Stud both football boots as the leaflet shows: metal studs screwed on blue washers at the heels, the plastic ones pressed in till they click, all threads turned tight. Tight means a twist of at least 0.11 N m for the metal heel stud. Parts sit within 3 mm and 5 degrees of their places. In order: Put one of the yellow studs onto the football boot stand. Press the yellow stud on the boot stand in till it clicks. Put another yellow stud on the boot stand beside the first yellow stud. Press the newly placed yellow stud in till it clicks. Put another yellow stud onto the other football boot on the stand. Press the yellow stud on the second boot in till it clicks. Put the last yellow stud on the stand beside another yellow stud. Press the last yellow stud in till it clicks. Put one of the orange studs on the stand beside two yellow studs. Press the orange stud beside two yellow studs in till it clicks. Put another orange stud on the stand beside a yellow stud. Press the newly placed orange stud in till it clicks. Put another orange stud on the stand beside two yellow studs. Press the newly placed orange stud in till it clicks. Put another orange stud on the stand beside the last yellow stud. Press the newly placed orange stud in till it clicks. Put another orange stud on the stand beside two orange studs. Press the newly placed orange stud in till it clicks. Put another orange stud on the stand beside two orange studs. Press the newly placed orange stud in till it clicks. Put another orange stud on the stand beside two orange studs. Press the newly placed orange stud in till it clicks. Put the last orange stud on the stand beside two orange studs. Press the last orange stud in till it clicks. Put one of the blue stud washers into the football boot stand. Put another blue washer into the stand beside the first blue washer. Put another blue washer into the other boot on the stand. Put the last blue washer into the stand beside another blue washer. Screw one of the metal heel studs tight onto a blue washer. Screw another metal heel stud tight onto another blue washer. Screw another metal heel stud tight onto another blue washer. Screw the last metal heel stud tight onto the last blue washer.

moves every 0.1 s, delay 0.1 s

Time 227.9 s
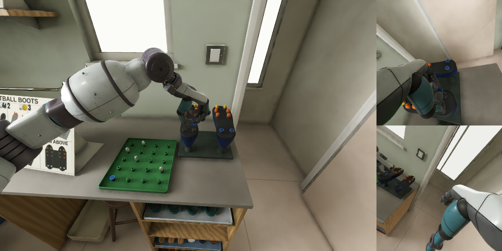C536 R612510303500600501504499600119t521486652i530630654m506630655e671537223 L506582369500600499410499457004t524461634i527429636m508445581e385563314 E503536

L499511500
L500507500
hold
hold
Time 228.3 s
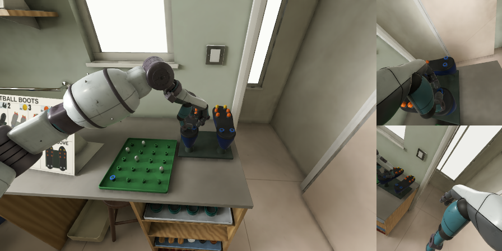C536 R612510303500600501504499600119t521486652i530630654m506630655e671537223 L506586369500600500410500457004t524461634i527429636m508445581e384567313 E503536

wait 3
L501501500
hold
L501503501
L500504501
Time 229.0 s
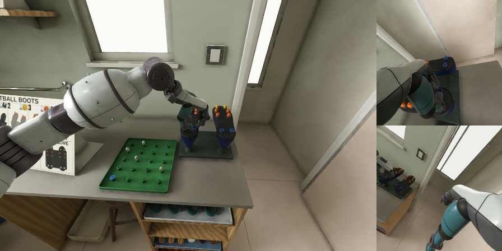C536 R612510303500600501504499600119t521486652i530630654m506630655e671537223 L506587369500600500410500457004t524461634i527429636m508445581e384567313 E503536

hold
L500502500
hold
hold
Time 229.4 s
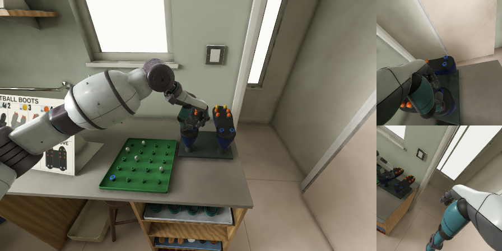C536 R612510303500600501504499600119t521486652i530630654m506630655e671537223 L506588369500600500410500457004t524461634i527429636m508445581e384567313 E503536

hold
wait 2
Lt500498499i500502499
Lt501500500i500501500
Lt500501500i500499500
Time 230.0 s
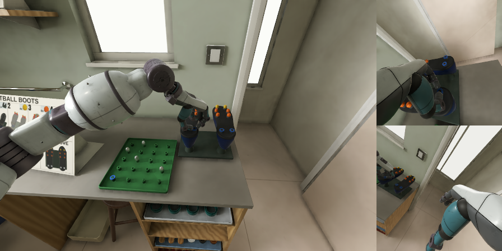C536 R612510303500600501504499600119t521486652i530630654m506630655e671537223 L506588369500600500410500457004t524461634i527429636m508445581e384567313 E503536

hold
Lt500502500i500498500
Lt500504500i499494500m500501505
Lt500507501i499491500m500500507
